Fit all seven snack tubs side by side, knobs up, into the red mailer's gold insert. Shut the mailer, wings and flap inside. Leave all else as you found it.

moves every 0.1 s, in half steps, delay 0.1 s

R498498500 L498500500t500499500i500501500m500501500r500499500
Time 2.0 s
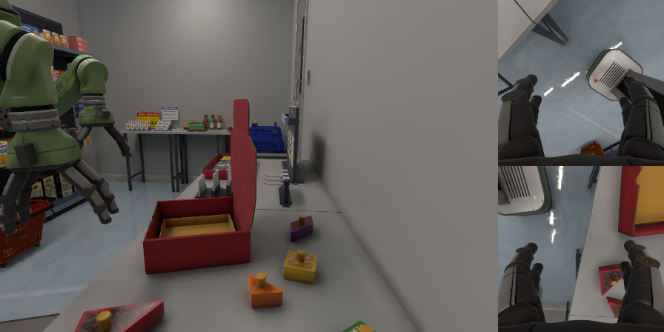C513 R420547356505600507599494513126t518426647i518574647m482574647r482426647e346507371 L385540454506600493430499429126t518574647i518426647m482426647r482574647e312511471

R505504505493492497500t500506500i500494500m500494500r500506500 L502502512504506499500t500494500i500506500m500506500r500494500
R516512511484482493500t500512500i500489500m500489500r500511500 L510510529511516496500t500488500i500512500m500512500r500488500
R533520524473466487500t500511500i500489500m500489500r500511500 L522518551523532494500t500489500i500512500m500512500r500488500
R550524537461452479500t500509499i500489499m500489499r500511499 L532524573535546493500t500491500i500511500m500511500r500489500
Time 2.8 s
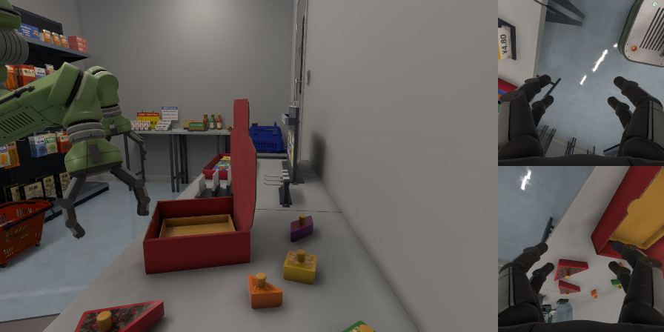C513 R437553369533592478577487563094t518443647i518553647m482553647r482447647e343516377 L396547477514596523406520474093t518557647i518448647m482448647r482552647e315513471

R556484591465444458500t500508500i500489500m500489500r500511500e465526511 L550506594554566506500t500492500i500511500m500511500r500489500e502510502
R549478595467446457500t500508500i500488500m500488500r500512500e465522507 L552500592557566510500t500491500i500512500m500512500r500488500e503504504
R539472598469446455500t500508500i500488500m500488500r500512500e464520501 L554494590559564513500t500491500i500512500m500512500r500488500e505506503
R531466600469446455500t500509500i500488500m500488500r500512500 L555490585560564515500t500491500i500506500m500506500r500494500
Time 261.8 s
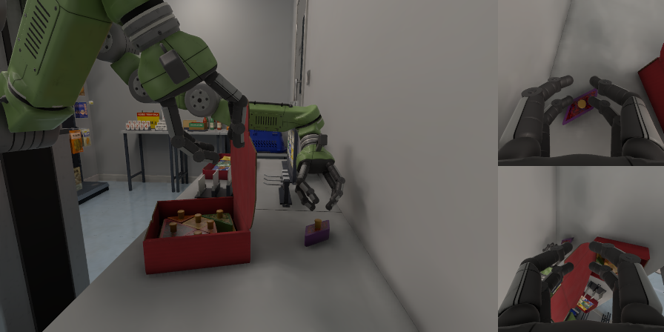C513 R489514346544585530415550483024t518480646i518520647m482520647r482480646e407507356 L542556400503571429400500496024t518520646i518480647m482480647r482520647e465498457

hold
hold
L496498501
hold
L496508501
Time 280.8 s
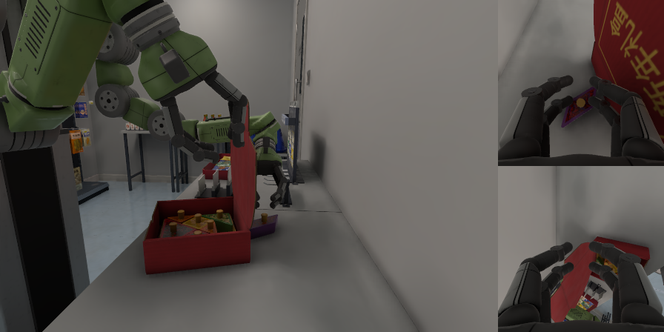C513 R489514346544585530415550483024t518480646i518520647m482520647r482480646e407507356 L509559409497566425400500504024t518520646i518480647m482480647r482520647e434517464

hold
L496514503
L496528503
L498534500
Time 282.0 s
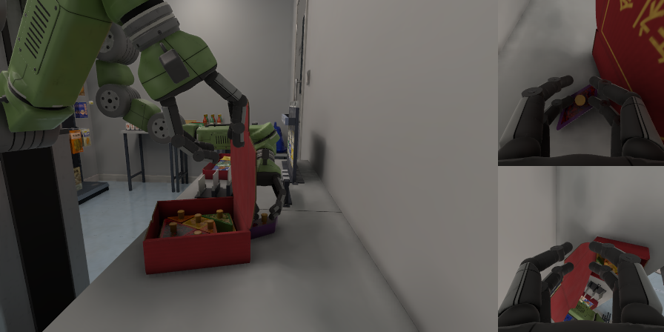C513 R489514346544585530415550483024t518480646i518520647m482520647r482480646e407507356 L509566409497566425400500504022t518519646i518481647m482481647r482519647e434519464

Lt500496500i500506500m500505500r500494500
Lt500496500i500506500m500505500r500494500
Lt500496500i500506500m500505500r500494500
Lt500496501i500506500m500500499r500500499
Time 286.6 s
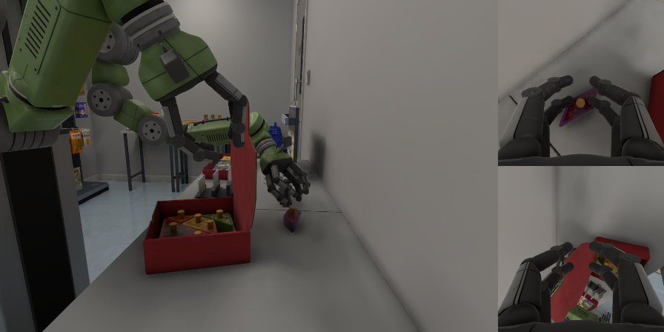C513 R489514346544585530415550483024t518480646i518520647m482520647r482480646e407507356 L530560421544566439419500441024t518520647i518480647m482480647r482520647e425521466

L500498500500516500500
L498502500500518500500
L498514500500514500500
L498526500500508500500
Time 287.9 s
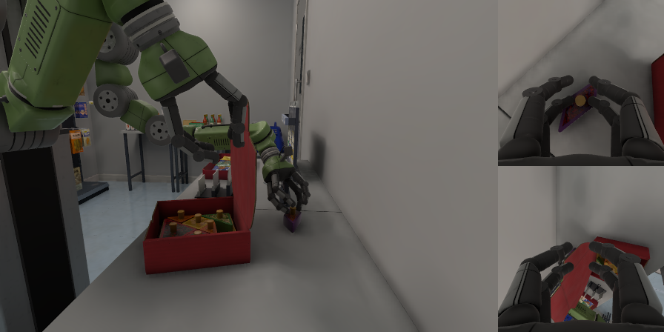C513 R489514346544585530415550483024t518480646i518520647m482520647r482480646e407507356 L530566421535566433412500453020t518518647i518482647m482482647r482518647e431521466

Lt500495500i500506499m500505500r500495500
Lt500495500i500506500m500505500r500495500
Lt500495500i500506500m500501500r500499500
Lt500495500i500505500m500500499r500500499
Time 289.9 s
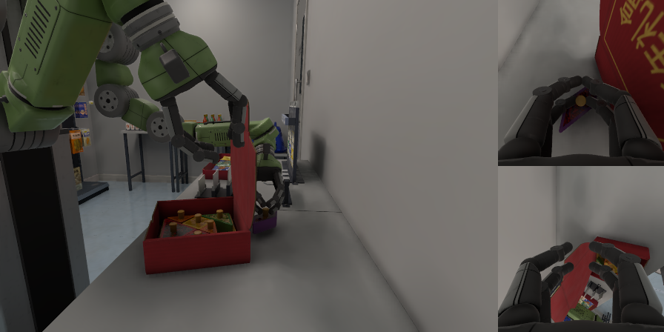C513 R489514346544585530415550483024t518480646i518520647m482520647r482480646e407507356 L509564408499565424400500501000t518507646i518494646m482486647r482515646e433518464

hold
L498500502
hold
hold
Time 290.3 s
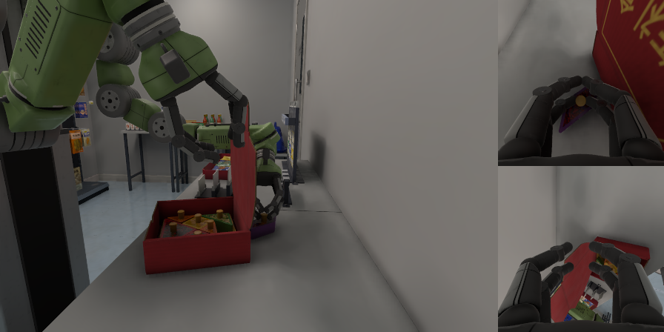C513 R490514346544585530415550483024t518480646i518520647m482520647r482480646e407507356 L509566408497566425400499503000t518507646i518494646m482486647r482515646e434518464

hold
hold
hold
hold
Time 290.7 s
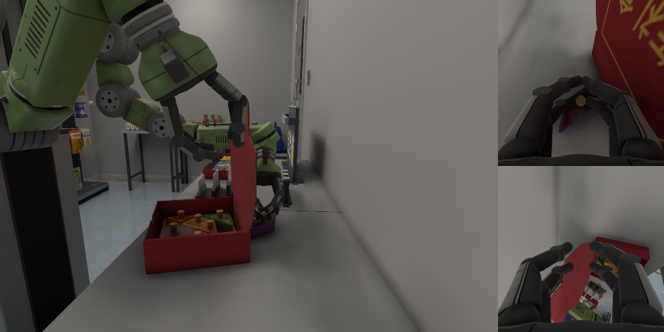C513 R489514346544585530415550483024t518480646i518520647m482520647r482480646e407507356 L509566408497566425400499503000t518507646i518494646m482486647r482515646e434518464

hold
hold
hold
hold
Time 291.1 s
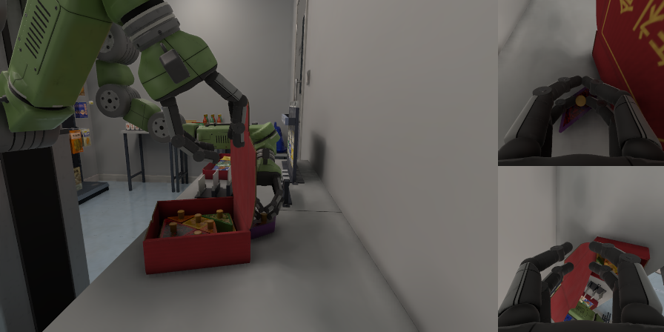C513 R489514346544585530415550483024t518480646i518520647m482520647r482480646e407507356 L509566408497566425400499503000t518507646i518494646m482486647r482515646e434518464

Lt500501500i500499500m500503499r500497499
Lt500508501i500491501m500498500r500502500
Lt500512501i500487501m500494500r500505500
Li500488501m500494500r500505500
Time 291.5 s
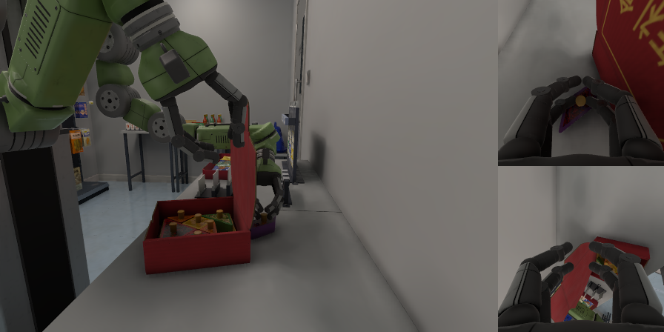C513 R489514346544585530415550483024t518480646i518520647m482520647r482480646e407507356 L509566408497566425400499503006t518512646i518490646m482485647r482516647e434518464

Li500492500r500504500
Lm500498500r500502500
L498500500
L498498500
L498486500
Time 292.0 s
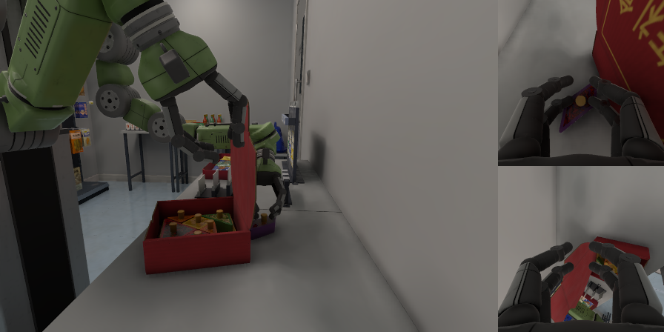C513 R489514346544585530415550483024t518480646i518520647m482520647r482480646e407507356 L509566408497566425400499503023t518520647i518480646m482480647r482520647e434518464

L498472500
L502460498500500498500
L505458497
L500478500
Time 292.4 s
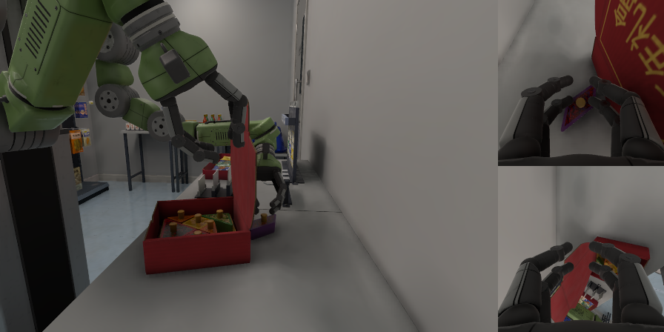C513 R489514346544585530415550483024t518480646i518520647m482520647r482480646e407507356 L509561408498565424400500503024t518520647i518480646m482480647r482520646e434517464

L495500505
hold
L496502503
hold
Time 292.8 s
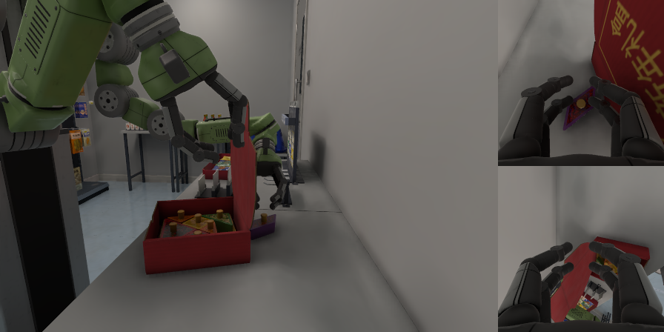C513 R489514346544585530415550483024t518480646i518520647m482520647r482480646e407507356 L509559408498566425400500503024t518520647i518480646m482480647r482520646e433516464

hold
L496514501
L496528503
L496532503
L498528502
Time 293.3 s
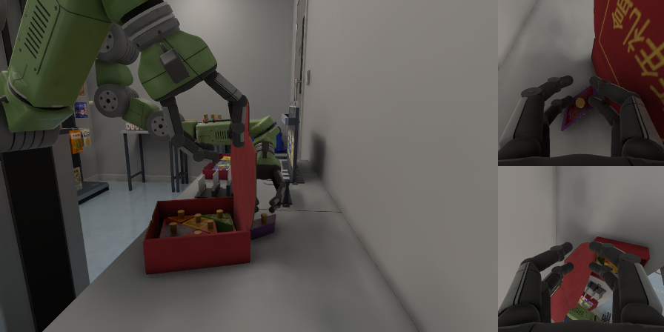C513 R489514346544585530415550483024t518480646i518520647m482520647r482480646e407507356 L508562408498565424400500503024t518520647i518480646m482480647r482520646e433517464

L498518500
hold
hold
hold
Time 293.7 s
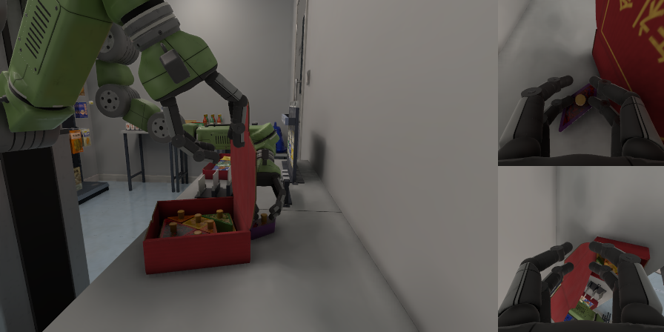C513 R489514346544585530415550483024t518480646i518520647m482520647r482480646e407507356 L508566409498565424400500503024t518520647i518480646m482480647r482520646e433518464

Lt500494500i500505500m500505500r500495500
hold
Lt500494500m500505500
Lt500494500i500505500m500505500r500495500
Lt500494500i500505500m500505500r500495500
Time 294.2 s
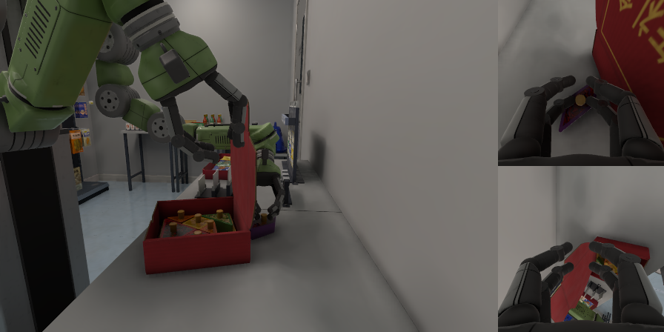C513 R489514346544585530415550483024t518480646i518520647m482520647r482480646e407507356 L508566409498565424400500503014t518514647i518484647m482484647r482516647e433518464

Lt500494500i500505500m500501500r500499500
Lt500494499i500505500
Li500505500m500500499r500500499
Lt500497500i500505500
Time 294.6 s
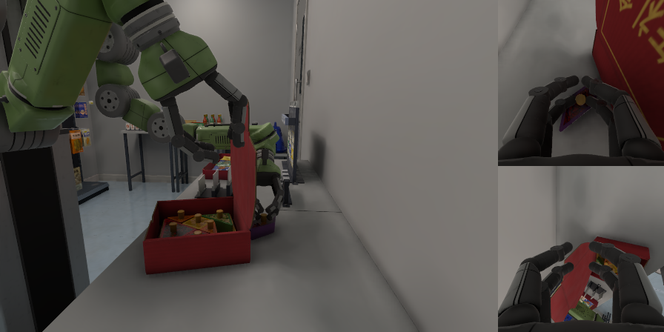C513 R489514346544585530415550483024t518480646i518520647m482520647r482480646e407507356 L508566409498565424400500503001t518507647i518490647m482485647r482515647e433518464

Li500505500
L503488504500498500500t500497499i500505498m500507498r500494498
L507472507500492500500t500497498i500505497
L528464517500478500500i500504497r500494498
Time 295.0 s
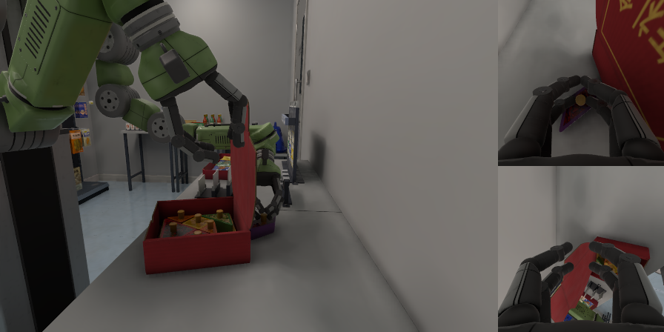C513 R489514346544585530415550483024t518480646i518520647m482520647r482480646e407507356 L509566409498566424400500503000t518505647i518492647m482485647r482515647e433518464

L554468534500460500500
L573484547500448500500
L577504550500446498500
L563522540502454498500
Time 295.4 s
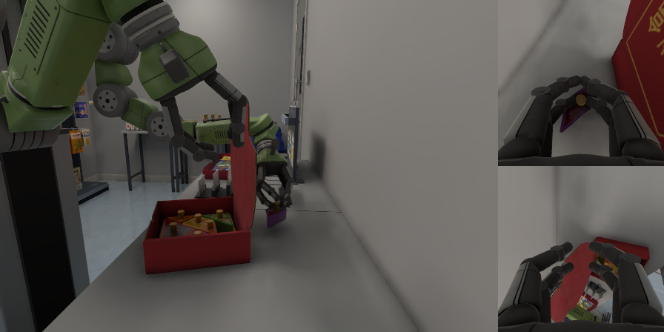C513 R489514346544585530415550483024t518480646i518520647m482520647r482480646e407507356 L517560413513566426402500483000t518505646i518492646m482486647r482515646e432518466

L540532525502468500500
L519528513500482500500
hold
hold
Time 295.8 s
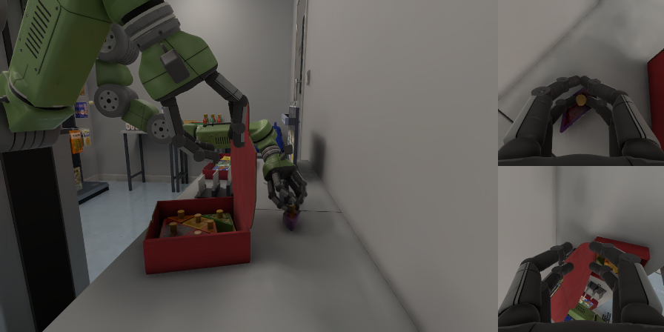C513 R490514346544585530415550483024t518480646i518520647m482520647r482480646e407507356 L530566421533566433411500455000t518505646i518492646m482486647r482515646e432520467

hold
hold
Lt500498499
Lt500500499i500502498m500504498r500495498
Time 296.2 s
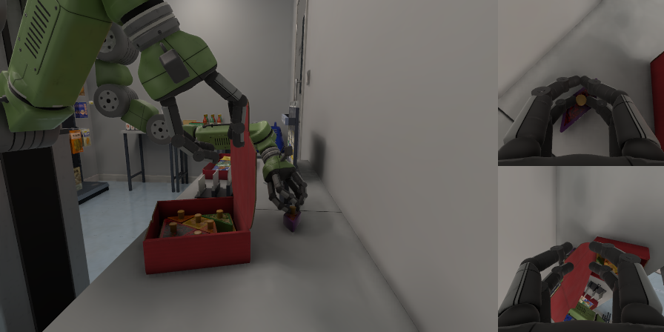C513 R489514346544585530415550483024t518480646i518520647m482520647r482480646e407507356 L530566421534566433411500455000t518505646i518492646m482486647r482515646e431520467

Lt500506500i500496500m500500499r500499499
Lt500513500i500490500m500495500r500504500
Lt500513501i500488501m500494500r500505500
Lm500494500r500505500
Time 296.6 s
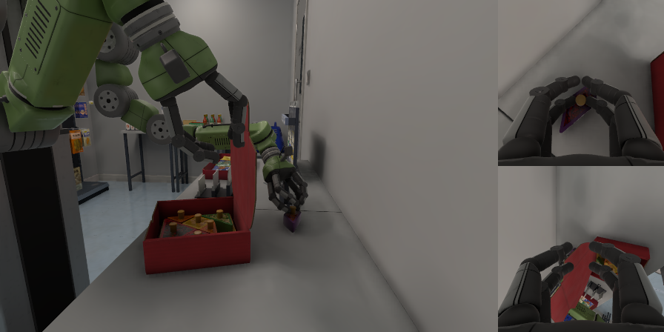C513 R489514346544585530415550483024t518480646i518520647m482520647r482480646e407507356 L530566421534566433411500455006t518511646i518489646m482485646r482516646e431520466

Lt500504500m500497500
L498500500r500501500
hold
L498488500
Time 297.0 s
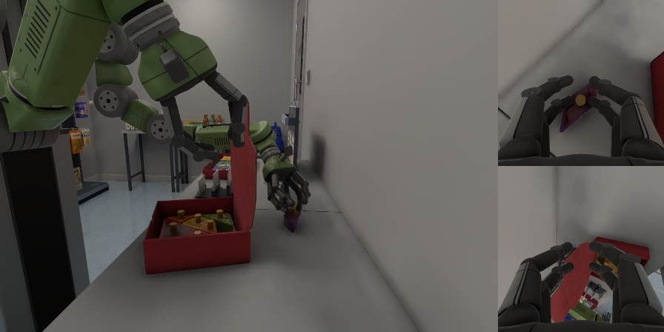C513 R489514346544585530415550483024t518480646i518520647m482520647r482480646e407507356 L530566421534566433411500455024t518520646i518480647m482480646r482520646e431520466

L498470500
L499456496
L500454490
L499470494
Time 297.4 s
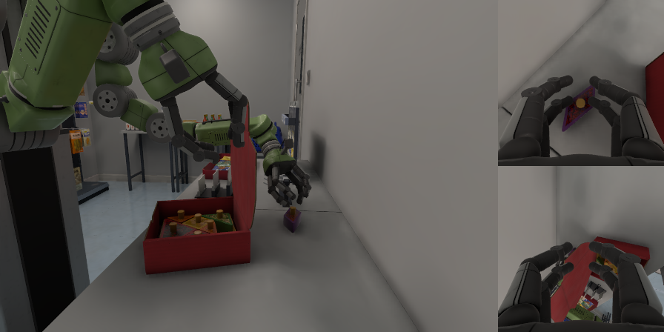C513 R489514346544585530415550483024t518480646i518520647m482520647r482480646e407507356 L530560420534566433411500454024t518520646i518480647m482480646r482520646e431519466

L499498504500496498500
L498514511
hold
hold
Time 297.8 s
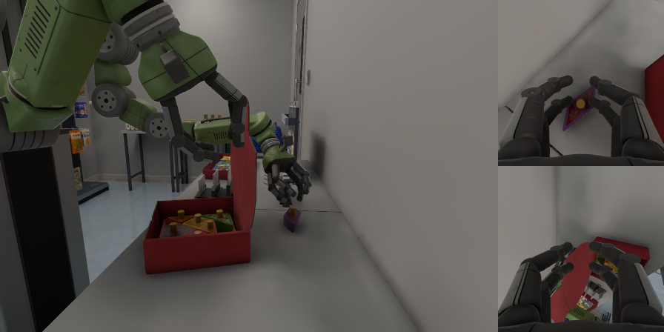C513 R489514346544585530415550483024t518480646i518520647m482520647r482480646e407507356 L530559421536565433412501453024t518520646i518480647m482480646r482520646e430519466

hold
L496512499
L494526499
L496532501
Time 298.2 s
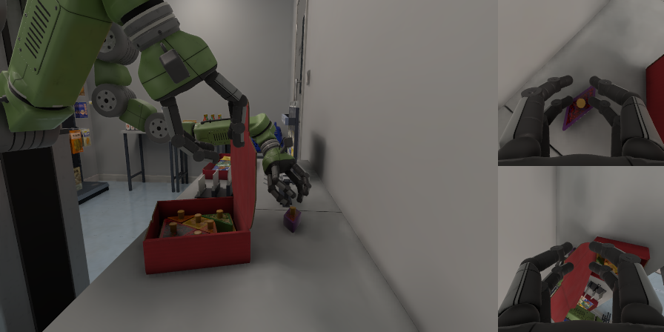C513 R489514346544585530415550483024t518480646i518520647m482520647r482480646e407507356 L530561421536565433412501453024t518520646i518480647m482480646r482520646e430519466

L498528500
L498518500
hold
hold
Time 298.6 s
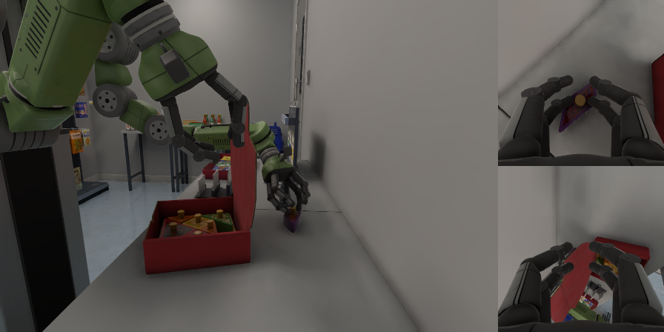C513 R489514346544585530415550483024t518480646i518520647m482520647r482480646e407507356 L530566421536565433412501453024t518520646i518480647m482480646r482520646e430520466

hold
Lt500495500i500505500m500504500r500496500
hold
Li500505500m500504500r500496500
Lt500495500i500505500m500505500r500496500
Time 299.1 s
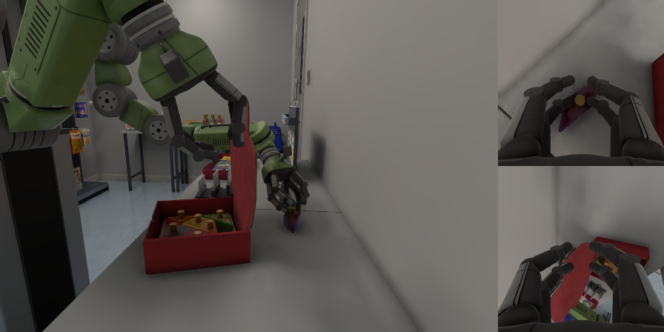C513 R489514346544585530415550483024t518480646i518520647m482520647r482480646e407507356 L530566421536565433412501453016t518516646i518484647m482483646r482517646e430520466

Li500505500r500496500
Lt500496500i500505500m500505500r500496500
Lt500495500i500506500m500499500r500501500
Li500506500m500499500r500501500
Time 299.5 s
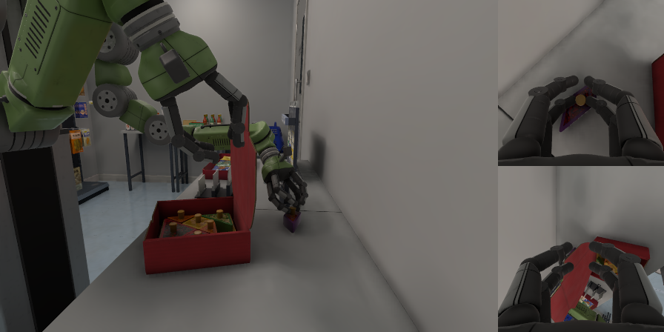C513 R489514346544585530415550483024t518480646i518520647m482520647r482480646e407507356 L530566421536565433412501453006t518511646i518489647m482485647r482515647e430520466

Lt500495500i500506499
Lt500496501i500505500
Lt500497499i500505498m500507498r500493498
Lt500497498i500506497m500509498r500492498
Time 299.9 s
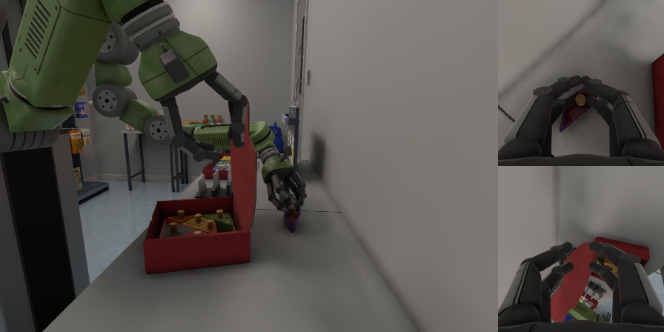C513 R489514346544585530415550483024t518480646i518520647m482520647r482480646e407507356 L530566421536565433412501453000t518507647i518493647m482484647r482516647e430520466

L498490500500502500500t500496498i500507497m500509498r500492498
L496476499500506500500t500496498
L487466495500512500500
L473468485500522500500
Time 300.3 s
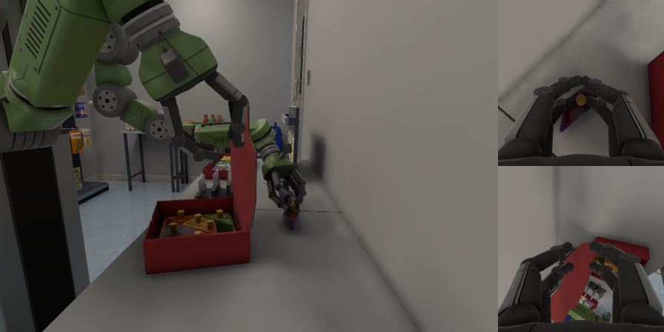C513 R489514346544585530415550483024t518480646i518520647m482520647r482480646e407507356 L529564421534566433410501456000t518506647i518494647m482486647r482515647e430520466

L461476477500530500500
L454488475500534500500
L452496473500536500500i500505498
L451502471500536500500
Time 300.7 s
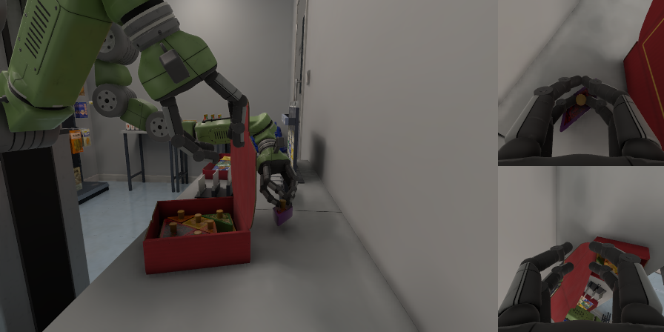C513 R489514346544585530415550483024t518480646i518520647m482520647r482480646e407507356 L521560416519566427403501475000t518507647i518494647m482486647r482515647e431518466

L451506471500534500500t500497499
L452514473500532500500
L461522479500526502500
L477528488500518502500t500497498
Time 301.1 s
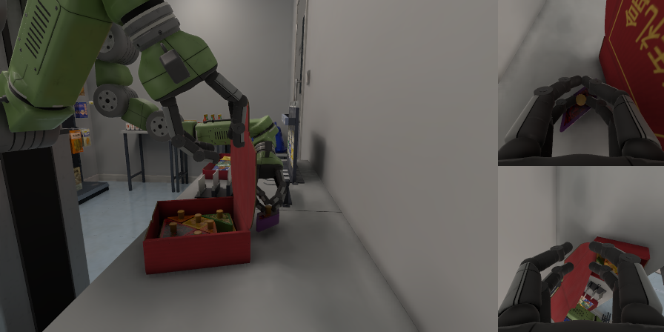C513 R489514346544585530415550483024t518480646i518520647m482520647r482480646e407507356 L510562410502566425400501499000t518507647i518494647m482486647r482515647e432517465

L491522496500510500500
hold
hold
hold
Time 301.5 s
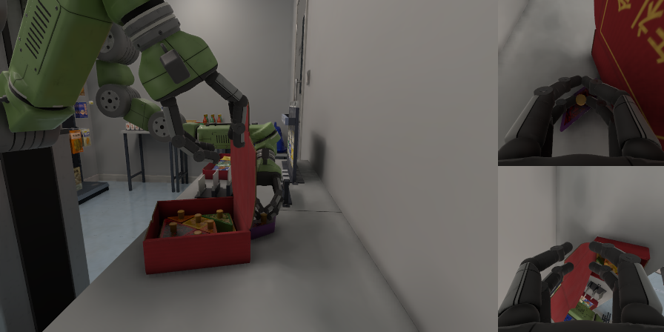C513 R490514346544585530415550483024t518480646i518520647m482520647r482480646e407507356 L509566408497566425400501505000t518507646i518494647m482486647r482515647e434518464

Lt500497499i500504498
hold
hold
Li500504498
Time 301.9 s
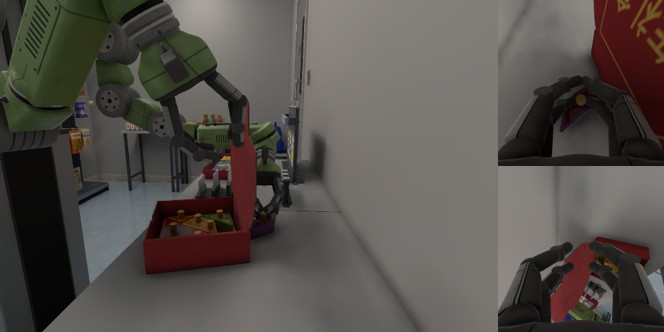C513 R489514346544585530415550483024t518480646i518520647m482520647r482480646e407507356 L509566408497566425400501505000t518507646i518494647m482487647r482515647e434518464

hold
hold
Lt500498499
Lt500502499i500499499m500504498r500496498
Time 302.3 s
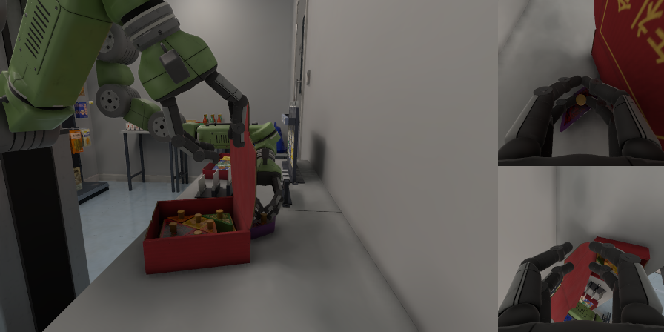C513 R489514346544585530415550483024t518480646i518520647m482520647r482480646e407507356 L509566408497566425400501505000t518507646i518494647m482487647r482515647e434518464

Lt500509500i500490500m500498499r500501499
Lt500514500i500485500m500494499r500505499
Li500486501m500494500r500505500
Lm500494500r500505500
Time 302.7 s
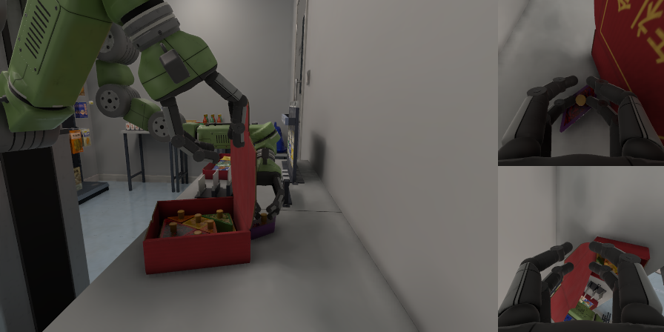C513 R489514346544585530415550483024t518480646i518520647m482520647r482480646e407507356 L509566408497566425400501505017t518518646i518485646m482483646r482517646e434518464

Lt500502500m500497500r500502500
L498486500i500499500m500499500r500501500
L498472500t500499500
L500464502498498500500i500501500e502500500
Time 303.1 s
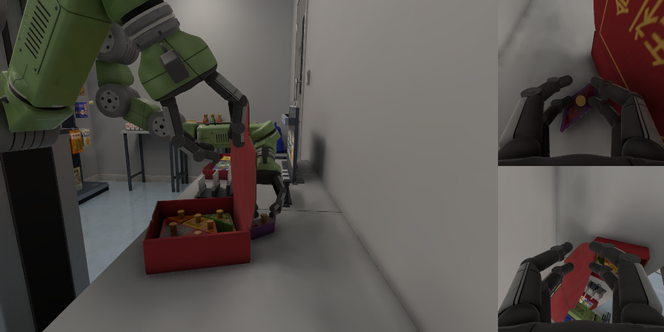C513 R489514346544585530415550483024t518480646i518520647m482520647r482480646e407507356 L509565409497566425400501505027t518521646i518479647m482479647r482520646e434517464

L500470502498496502500
L498482502
hold
hold
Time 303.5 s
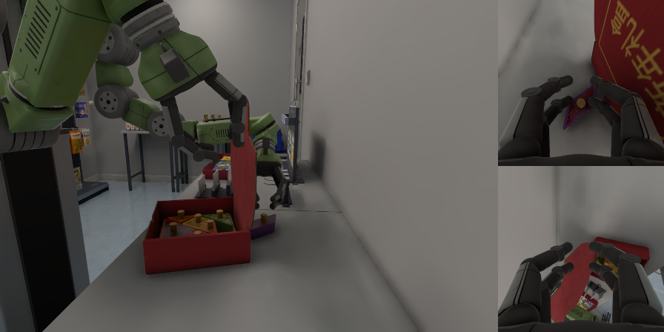C513 R489514346544585530415550483024t518480646i518520647m482520647r482480646e407507356 L509559409498565424400500503025t518520646i518480647m482479647r482520646e433517464

hold
L498514498
L498528498
L498532498
L498528500
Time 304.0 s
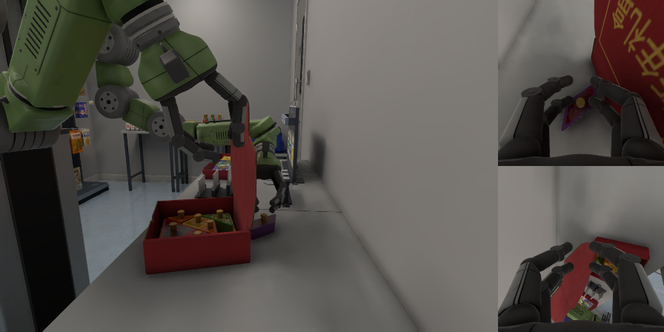C513 R489514346544585530415550483024t518480646i518520647m482520647r482480646e407507356 L509562408497565424400500503025t518520646i518480647m482479647r482520646e434518464

L498518500
hold
hold
hold
